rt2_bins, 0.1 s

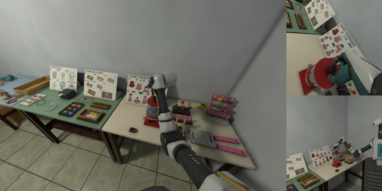R 608 -266 256, 1 -3 -100, 99 11 0, 23, tips 15 21 124, 15 73 126, 7 43 74, -10 41 65, -22 39 58. Base. Camera 91 -28 681, 78 -22 -59, -27 -96 1

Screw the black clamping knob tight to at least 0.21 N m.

0 128 129 128 111 121 168 195 128 128 128 128 128 128 128 128 128 128 128 128 128 128 128 128 128 128
